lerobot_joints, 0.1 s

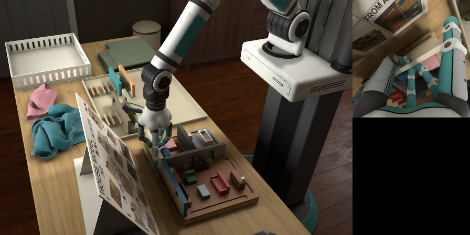R joints -12 41 100 -1 38 -165, 603 111 87, 2 -1 -100, -100 3 -2, 8, tips 0 -13 146, 97 -31 142, 7 10 146, -7 10 146, -89 -29 145. Torso joints 683. Base. Camera 920 954 867, -34 -73 -60, -92 40 3
{"j1.pos": -11.8, "j2.pos": 41.4, "j3.pos": 99.5, "j4.pos": -1.2, "j5.pos": 37.9, "j6.pos": -165.4, "grip.pos": 5, "thumb_x.pos": 0.0, "thumb_y.pos": -12.8, "thumb_z.pos": 146.0, "index_x.pos": 96.5, "index_y.pos": -31.2, "index_z.pos": 142.1, "middle_x.pos": 6.8, "middle_y.pos": 9.5, "middle_z.pos": 146.0, "ring_x.pos": -7.1, "ring_y.pos": 9.7, "ring_z.pos": 145.6, "little_x.pos": -88.7, "little_y.pos": -28.7, "little_z.pos": 145.4, "t1.pos": 683.0, "forward.pos": 0.0, "left.pos": 0.0, "turn_left.pos": 0.0}

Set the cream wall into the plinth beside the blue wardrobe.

{"j1.pos": -11.9, "j2.pos": 41.7, "j3.pos": 99.5, "j4.pos": -1.5, "j5.pos": 37.8, "j6.pos": -165.2, "grip.pos": 4, "thumb_x.pos": 0.0, "thumb_y.pos": -13.9, "thumb_z.pos": 146.0, "index_x.pos": 96.2, "index_y.pos": -31.1, "index_z.pos": 142.3, "middle_x.pos": 6.9, "middle_y.pos": 10.6, "middle_z.pos": 146.1, "ring_x.pos": -7.1, "ring_y.pos": 10.7, "ring_z.pos": 145.6, "little_x.pos": -88.7, "little_y.pos": -28.6, "little_z.pos": 145.5, "t1.pos": 682.8, "forward.pos": 0.0, "left.pos": -0.1, "turn_left.pos": 0.0}
